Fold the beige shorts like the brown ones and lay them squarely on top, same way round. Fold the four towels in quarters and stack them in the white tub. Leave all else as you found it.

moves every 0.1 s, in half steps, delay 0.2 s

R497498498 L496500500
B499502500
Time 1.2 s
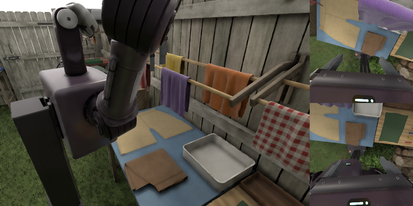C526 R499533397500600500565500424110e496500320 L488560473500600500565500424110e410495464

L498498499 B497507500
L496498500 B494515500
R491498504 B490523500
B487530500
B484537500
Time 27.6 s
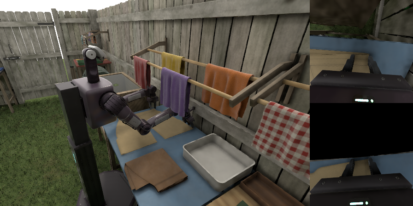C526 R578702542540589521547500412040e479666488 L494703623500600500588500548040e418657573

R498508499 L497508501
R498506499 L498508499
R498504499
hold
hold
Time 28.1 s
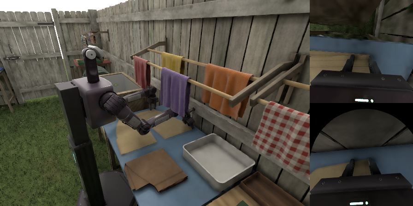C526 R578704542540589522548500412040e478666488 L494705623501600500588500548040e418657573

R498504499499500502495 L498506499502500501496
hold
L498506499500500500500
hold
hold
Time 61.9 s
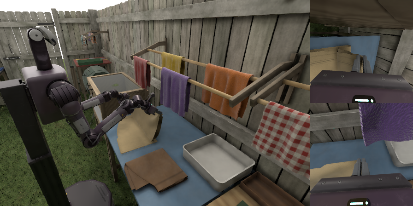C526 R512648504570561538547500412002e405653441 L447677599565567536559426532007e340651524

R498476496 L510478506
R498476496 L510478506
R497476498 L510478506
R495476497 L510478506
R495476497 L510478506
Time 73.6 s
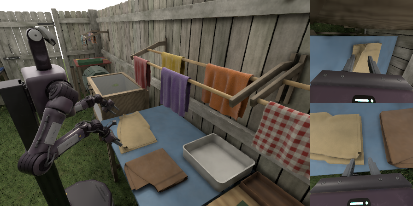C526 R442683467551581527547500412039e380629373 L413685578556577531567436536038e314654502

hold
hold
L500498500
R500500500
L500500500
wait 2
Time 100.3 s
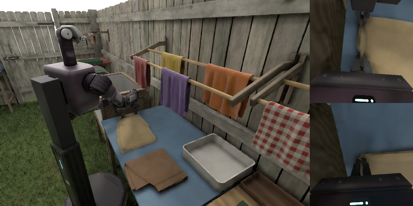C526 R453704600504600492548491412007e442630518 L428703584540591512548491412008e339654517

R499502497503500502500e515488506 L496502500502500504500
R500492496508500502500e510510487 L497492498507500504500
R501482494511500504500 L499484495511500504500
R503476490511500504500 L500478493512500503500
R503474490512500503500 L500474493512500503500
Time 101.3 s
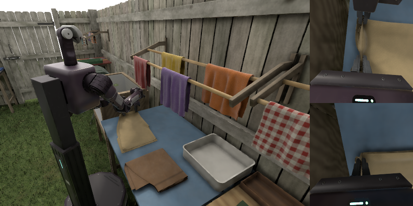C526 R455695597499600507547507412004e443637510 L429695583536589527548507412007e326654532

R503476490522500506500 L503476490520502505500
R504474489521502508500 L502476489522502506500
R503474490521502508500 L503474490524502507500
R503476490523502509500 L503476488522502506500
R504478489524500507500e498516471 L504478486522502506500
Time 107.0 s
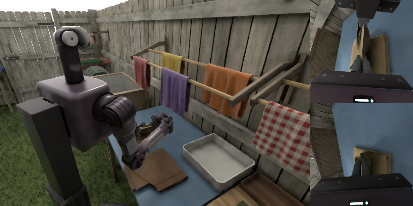C526 R499679510478569569533572439003e474653402 L473679496524557579533572439007e403616509

R511512478 L509512477
R510514480504502500500 L507512481503500499500
R509514485 L507512481503500499500
R509514485 L506514482503500502500
R507514483502500501500 L506514482
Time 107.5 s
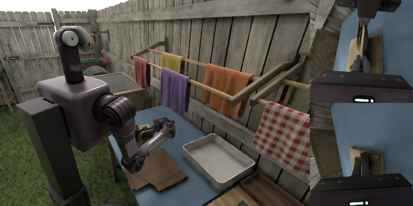C526 R502683505477567571533574441003e473654397 L476683491523555580533573441007e408619504

R506514485503500502500 L503514483502500501500
R505516487 L502516485
R504518489 L504518486501498503500
R504518489503502499500 L504518486
R506518490 L503518488
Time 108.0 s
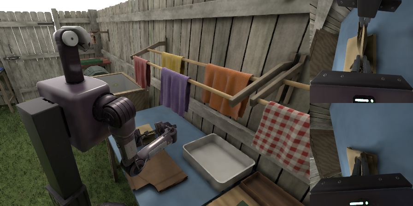C526 R504687501476566571532575442003e473654394 L478687487522554581532575442007e411623500

R506520490502500501500 L503520488502500501500
R503522490502500501500 L500522488
R502522492 L502522489501498503500
R502522492503500499500 L502522489501498503500
R501518494 L500518493
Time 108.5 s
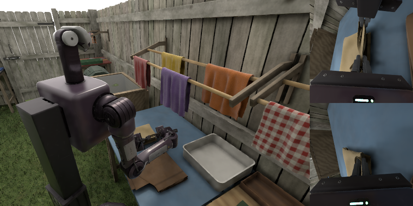C526 R506694498476564573531576443003e473655391 L479694484520553582531576443007e412627494

hold
R497500501500502500500 L497502498
hold
hold
hold
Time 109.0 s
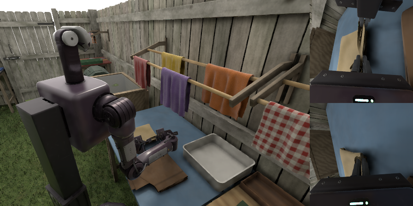C526 R506696497476564573531576443003e472655390 L480696483519553582531576443007e412628492

R500498500
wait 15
R500496496 L500496493497498501500
R502496492498500499500 L503494488494498499500
R505496491497500498500 L504494486494498499500
R505496491495500497500 L503494488494498499500
R504498489495500497500 L504494486492498498500
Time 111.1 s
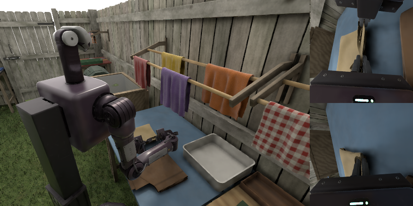C526 R507696496476565572531576443003e473655390 L481696482519556581532575442007e412629492

R504498489 L504494486493498496500
R505496491497502498500 L502494485495498497500
R505496491496502495500 L503494488494498499500
R503496495498500496500 L501496491
L496498495498500499500
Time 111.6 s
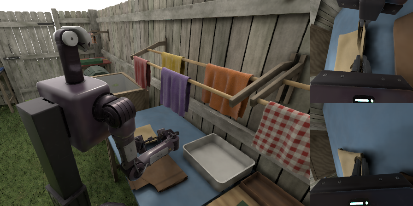C526 R508696494478568570532573440003e474655389 L482695479518560578534571438007e412630491

hold
hold
R500498500500502500514 L497498498498500499510
R501496498495502497500 L498496496494500499500
R499496497490500494531 L497496493489498496527
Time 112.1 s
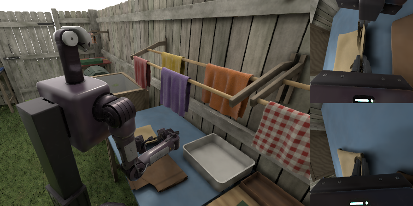C526 R509696493478569569533572439003e474655389 L483695478519561577534570437007e412630491

R499496497489500491500 L497496493487498495500
R499496497489500491500 L498496496487498495528
R499496497491500495500 L499496497489498496500
R499498497492500498500 L498498499492500498500
R498500496492498498500 L499498497495500497500
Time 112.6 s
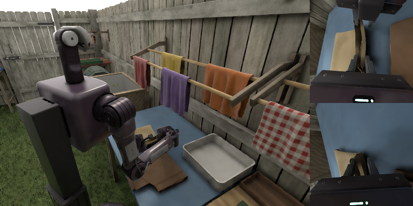C526 R509695493482576563537564433034e476654390 L483694477520568571538561431035e407633492

R498498496492498498500 L499498497493498496500
R500498496492500498500 L499500497492498498500
R500498496492500498503 L499498497492500498500
R500492493490498497500 L500494493490500497503
R501486491487498495504 L499488490489498496504
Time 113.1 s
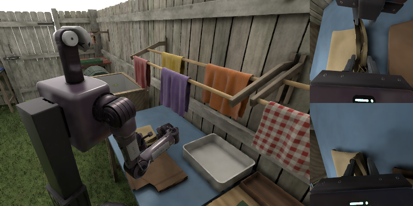C526 R510695492483581556539558428034e478654392 L483694476521573565540555426035e404634492

R502480492486500492500 L499482490489498496500
R503472495486500492500e534490520 L499478490489498496505
R502462504489498491500e594474498 L497476489489498496500
R502470497487498495503e641454474 L495474488488500497500
R498484487484500495500e625448486 L492478493488500497500
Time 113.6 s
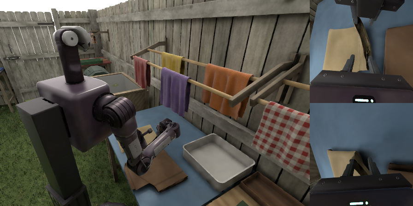C526 R511690490488587547542547423038e489651394 L484690474523578558543546422040e400636492

R495486492484500495500e587452510 L489480498488498497503
R488482509487498495500e574448528 L484478504486498496500
R487482513487500495500e573440534 L477480507484498495500
R486484515487500495500e567436544 L473482510484498495500
R484486519488500493504e554434553 L472480511486498496500
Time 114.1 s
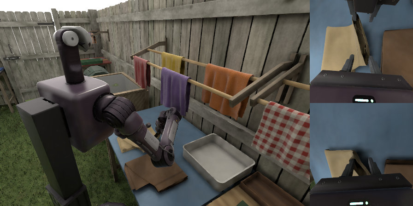C526 R510685491493593535545534418041e515637396 L481684473525584548545534417043e391640492

R481486524488500493500e543432565 L469480517486498496500
R480488525488500493500e530434567 L470482519488498497503
R486492515491500495500e515460546 L478488513491500499500
Re503486518
R498498496
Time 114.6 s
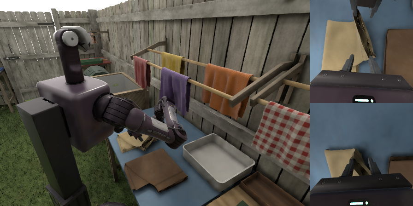C526 R506682497500597524547521414045e525621410 L474680478527589536547521414043e379644489

hold
hold
hold
hold
hold
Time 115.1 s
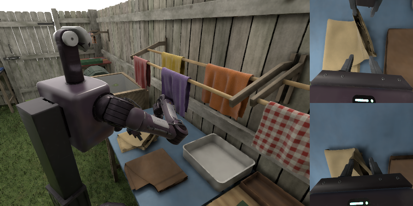C526 R506682497500597523547521414045e526621411 L474679478526590536546521414046e379644488

hold
R497498501 L497498498
hold
hold
L497500498
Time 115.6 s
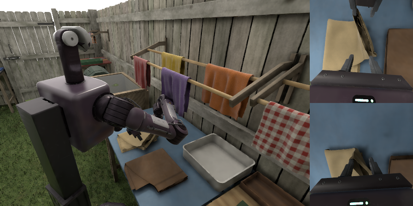C526 R506682497500597523547521414045e525621411 L474679478527590536546520414046e379644489

hold
hold
hold
hold
hold
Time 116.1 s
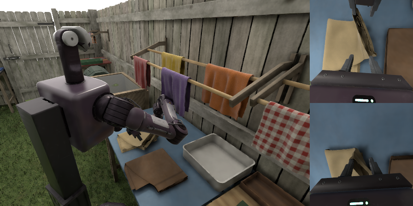C526 R506682497500597523547521414045e525621411 L474679478527590536546521414046e379644489

L498498499
hold
hold
hold
hold
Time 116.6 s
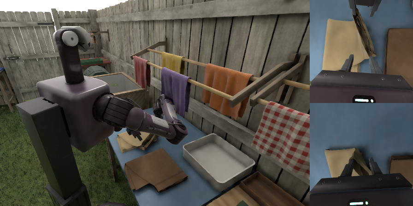C526 R506682497500597523547521414045e525621411 L474679478527590536546521414046e379644489

hold
hold
hold
hold
hold
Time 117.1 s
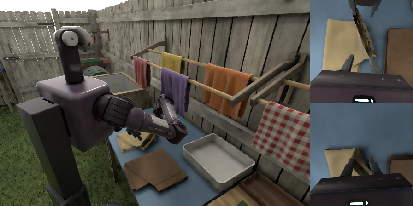C526 R506682497500597523547521414045e525621411 L474679478527590536546521414046e379644489

hold
hold
hold
hold
hold
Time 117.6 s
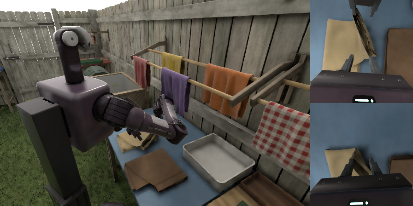C526 R506682497500597523547521414045e525621411 L474679478527590536546520414046e379644489

hold
R500512493509500505497e511500469
R503524488518500508494e522500436
R506528482523500509500e517504424
R506526482524502510500
R506522485523502512494
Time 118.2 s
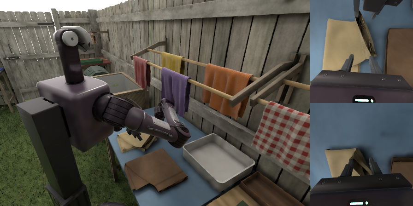C526 R507686495495594533545532417042e529621400 L474679478527590536546520414046e379644489

R504520486522500511494
R504516486523500509500
R505514484523500509497
R505510484522500511500
R505508484522502511500
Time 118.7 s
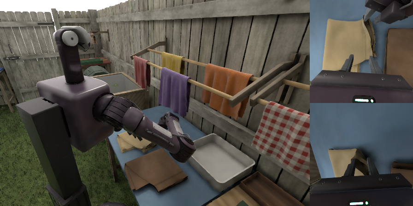C526 R509692491487584552541553425030e529622381 L474679478527590536546520414046e379644488

R503506483517502507500
R501504482511500504496
R501502482510500503500
R502502480507500504500
R503502479507500504500
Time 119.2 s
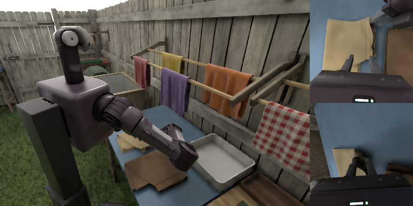C526 R510694486482575564536565434026e528619370 L474679478527590536546520414046e379644488

R502498480507500504500
R503496479505500503500
R505494480502500501497
R506490478
R503488479
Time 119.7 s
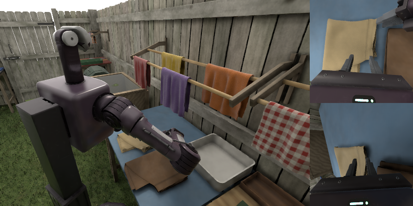C526 R512694481479571567534569437026e529616364 L474679478527590536546521414046e379644488

R506484478
R507482481
R503488488
hold
hold
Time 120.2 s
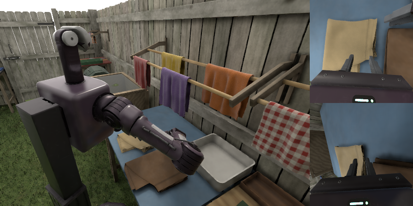C526 R514690476480571567534569437023e530611360 L474679478527590536546521414046e379644488

hold
hold
hold
hold
hold
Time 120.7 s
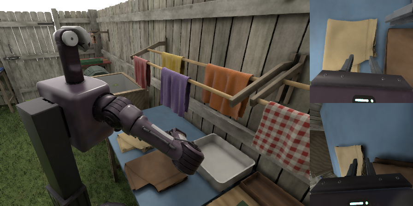C526 R514690476479571567534569437023e530611360 L474679478526590536546521414046e379644488

B500502497
B499507489
B497513478
B496519468
L493498500501500498500 B496524459
L496498500 B496529451
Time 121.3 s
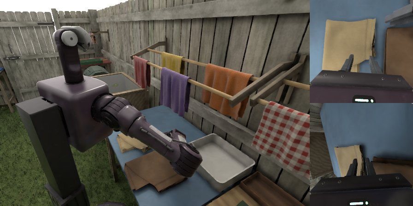C526 R514690472482571568531569435023e522611355 L474679476528590534542521412046e379644492

B495534443
B494538436
B494541430
R496496500 B494544427
B494546423
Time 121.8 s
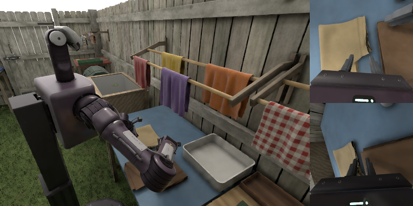C526 R510690458497571570517569430023e491611340 L471679470535589528523521405046e383644507

B494547421
B494547421
B494546422
B494545424
B494543427
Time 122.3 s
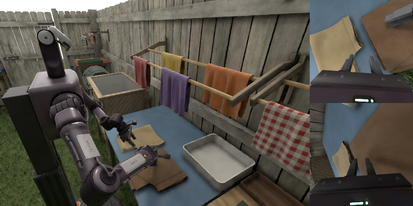C526 R498690438520571567493569428023e447611333 L465679462542589515491521403046e392644523

B495540431
B495537438
B495533445
B496528453
B496522461
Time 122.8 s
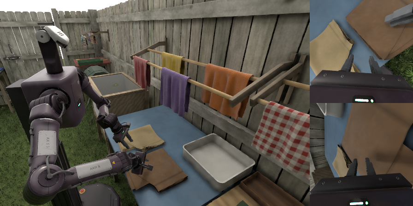C526 R486690426535571561477569432023e409611336 L460679457545589505469521407046e404644535

B497517471
B498511481
B499505491
hold
hold
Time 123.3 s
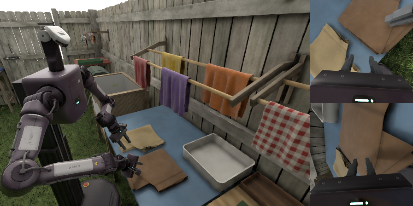C526 R479690422542571556469569435023e394611340 L456679455545589500458521412046e409644538

hold
hold
hold
R498496503
R499488502e502492501 L497490501e498492496
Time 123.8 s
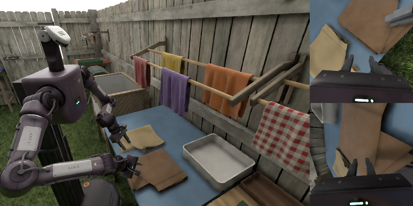C526 R479690421542571556469569435023e395611340 L456679455545589500458521412046e409644538

R498476499e502478501 L497476501e498478496
R497464501e502466501 L497462501e498466496
R496452502e502460501 L499452502e501460498
R499444502e501456498 L498446503e504458498
R499452502e502458501 L498452503e501460498
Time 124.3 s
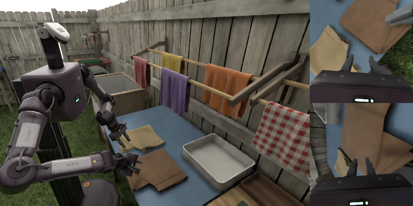C526 R479684422542571556469569435023e395603340 L456673455545589500458521412046e410637538

R497460501e502462501 L497458501e498462496
R497460501e502464501 L497460501e498462496
R497460501e502464501 L497460501e498462496
R498460503e503464502 L499460502e497462498
R498460503e503462502 L498460503e497462498
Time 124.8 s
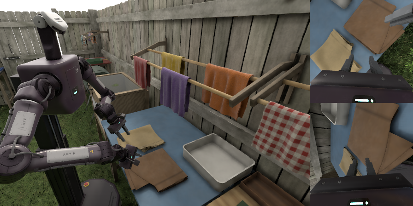C526 R479671421542571556469569435023e394592340 L456661455545589500458521412046e410626538

R499458502e502462501 L496460502e497462498
R497458501e502462501 L497458501e499462497
R497460501e502464501 L499460502e498462496
R497466501e502468504 L499468502e495464497
R499480502e501478505 L496480502e492474498
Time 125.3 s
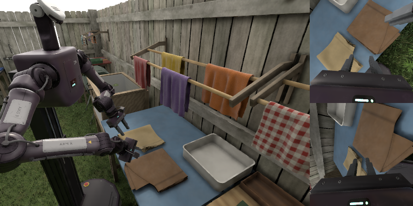C526 R479660422542571556469569435023e394581340 L457650455545589500458521412046e410615538

hold
hold
hold
hold
R496496502
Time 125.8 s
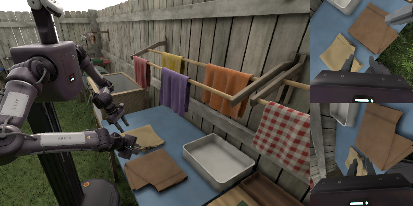C526 R479657422542571556469569435023e395578340 L456647455545589500458521412046e409611538

L499498502
L503496502
L513492501498498499500
L524488503495494497500
R499498502 L535486504493492496500
L545482506493490496500
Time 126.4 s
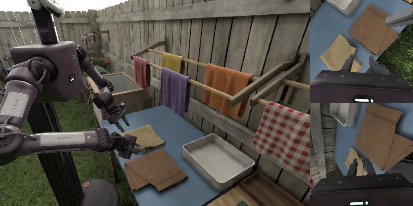C526 R479657422542571556469569435023e394578340 L459645455545589499459520411046e409612538

L554480511492486498500e485512482
L563480519490484497500e481514482
L569482529489482496500e481512482
L573486541490482497500e480512479
L573492553489480498500
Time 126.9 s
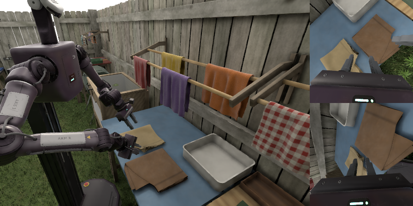C526 R479657422542571556469569435023e395578340 L474641458548588498471514405046e405614533

L572500563488476500500
L566508576489474503500
L559520589489474503500
L547532598488474505500e473512479
L534544604489474507500e473510482
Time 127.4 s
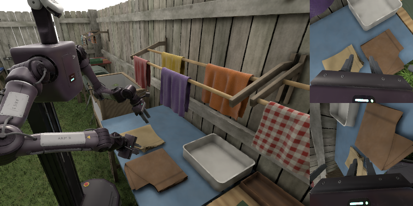C526 R479657422542571556469569435023e395578340 L494641475547588500493504400046e399618526

L521554610489474507500
L506564611489474510500
L492570607489474510500
L479574602489474510500
L466576596491476511500e477504488
